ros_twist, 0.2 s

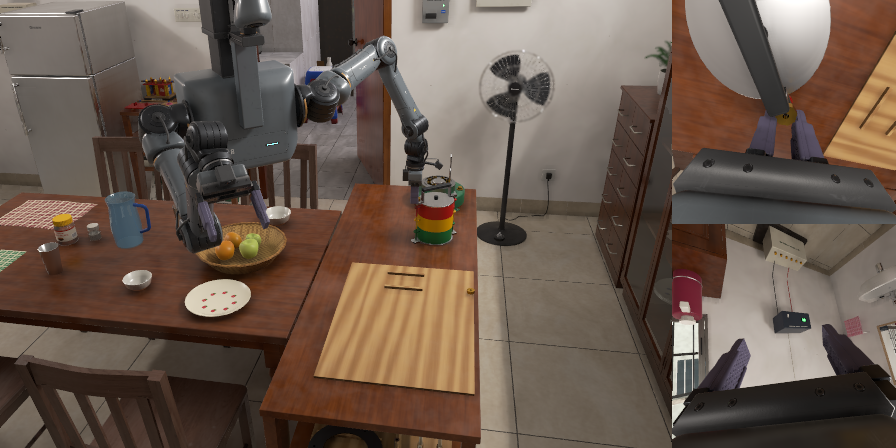R 674 -225 621, 78 0 -62, 0 100 0, 94. L -38 651 187, 0 -1 -100, 84 -54 1, 23. Base. Camera 1670 -490 1144, -80 38 -46, 44 90 -3

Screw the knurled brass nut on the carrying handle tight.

right_twist: {linear: {x: 0.000, y: 0.000, z: 0.000}, angular: {x: 0.00, y: 0.00, z: 0.00}}
right_gripper: {position: 0.094}
left_twist: {linear: {x: -0.009, y: 0.008, z: 0.000}, angular: {x: 0.00, y: 0.00, z: -1.31}}
left_gripper: {position: 0.033}
cmd_vel: {linear: {x: 0.000, y: 0.000}, angular: {z: 0.00}}
